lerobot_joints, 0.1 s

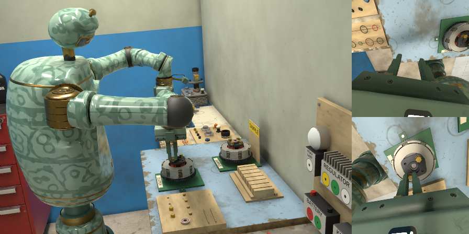R joints 92 16 -100 110 112 -97 44, 372 -16 949, 1 0 -100, 98 -18 0, 11. L joints 102 55 -93 125 129 -109 85, 388 222 1045, 0 0 -100, -34 -94 0, 45. Torso joints 354. Base. Camera 242 -1300 1519, 11 94 -31, 99 -14 -7
{"right_j1.pos": 92.3, "right_j2.pos": 16.4, "right_j3.pos": -100.2, "right_j4.pos": 110.1, "right_j5.pos": 111.5, "right_j6.pos": -96.6, "right_j7.pos": 44.4, "right_grip.pos": 10, "left_j1.pos": 102.2, "left_j2.pos": 55.0, "left_j3.pos": -93.1, "left_j4.pos": 124.8, "left_j5.pos": 129.0, "left_j6.pos": -109.0, "left_j7.pos": 84.7, "left_grip.pos": 41, "t1.pos": 353.7, "forward.pos": 0.0, "left.pos": 0.0, "turn_left.pos": 0.0}

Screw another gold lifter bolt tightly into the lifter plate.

{"right_j1.pos": 95.2, "right_j2.pos": 15.8, "right_j3.pos": -103.6, "right_j4.pos": 109.7, "right_j5.pos": 111.9, "right_j6.pos": -92.1, "right_j7.pos": 69.9, "right_grip.pos": 0, "left_j1.pos": 102.2, "left_j2.pos": 55.0, "left_j3.pos": -93.1, "left_j4.pos": 124.7, "left_j5.pos": 129.0, "left_j6.pos": -109.0, "left_j7.pos": 84.6, "left_grip.pos": 41, "t1.pos": 353.5, "forward.pos": 0.1, "left.pos": 0.1, "turn_left.pos": 0.0}
